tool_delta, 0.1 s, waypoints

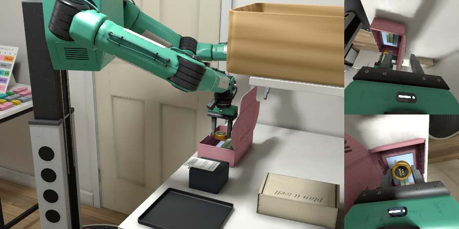R 203 642 1549, 0 100 1, -89 -1 46, 53. L 379 533 1721, -26 82 -51, 90 1 -44, 50. Base. Camera 749, 0 34 94, 100 -1 0

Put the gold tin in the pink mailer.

R500495564500500500493 L500500500500500500500 B500500500
